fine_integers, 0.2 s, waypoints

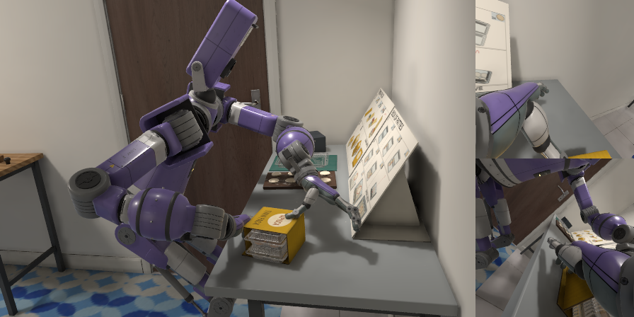R 260 -324 -7, 29 24 -93, 11 95 28, 0, tips 64 96 80, 23 80 104, 5 84 112, -13 78 105. L 458 -359 77, -19 -68 -70, -97 23 4, 96, tips 16 37 106, 21 -129 107, 4 -130 108, -13 -131 105. Base. Camera 438 -1249 545, -18 94 -30, 98 16 -9
26047,-32377,-710,2194,28341,3808,0,6437,9585,7997,2291,8040,10450,498,8425,11154,-1328,7811,10520,45822,-35892,7666,15210,-18987,5898,9600,1606,3665,10595,2102,-12947,10734,424,-13026,10827,-1266,-13068,10457,0,0,0

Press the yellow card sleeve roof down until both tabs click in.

25540,-32296,-812,2365,28371,3787,0,6484,9601,7934,2288,8053,10454,521,8413,11101,-1498,7686,10597,45964,-35892,7058,15167,-19263,6240,9600,144,3293,10733,2132,-12960,10728,401,-13008,10865,-1262,-13093,10420,5,1,1
